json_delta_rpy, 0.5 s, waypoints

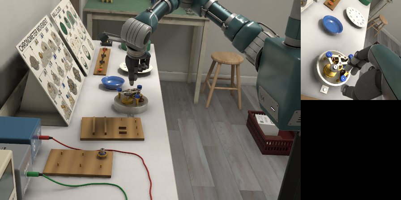R 470 -255 141, -2 -3 -100, -18 -98 4, 26, tips 15 26 125, 24 67 125, 6 67 125, -10 40 66, -21 39 60. Camera 600 920 623, -15 -89 -43, -99 13 8

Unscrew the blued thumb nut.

{"arm": {"position": {"x": -24.1, "y": -21.8, "z": 10.6}, "rotation": {"roll": -3.1, "pitch": -0.6, "yaw": -15.4}, "thumb": {"thumb_x": -0.1, "thumb_y": 0.0, "thumb_z": 0.0}, "index": {"index_x": 0.1, "index_y": -0.4, "index_z": 0.1}, "middle": {"middle_x": 0.0, "middle_y": 0.1, "middle_z": 0.1}, "ring": {"ring_x": -0.1, "ring_y": -0.5, "ring_z": 0.0}, "little": {"little_x": 0.3, "little_y": -0.2, "little_z": 0.1}}}
